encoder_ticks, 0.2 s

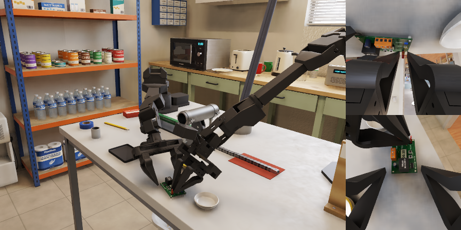R joints 48 68 27 25 48 143, 494 111 862, 17 66 -73, 97 -26 0, 62. L joints 40 27 105 -74 20 91, 517 171 875, 70 -16 -70, 24 97 2, 13. Camera 915 603 1256, -63 -71 -31, -75 66 2
2597,2818,2358,2327,2595,3671,62,2506,2356,3243,1204,2277,3089,13

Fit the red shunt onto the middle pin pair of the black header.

2597,2817,2361,2328,2594,3670,62,2508,2331,3247,1245,2284,3043,13
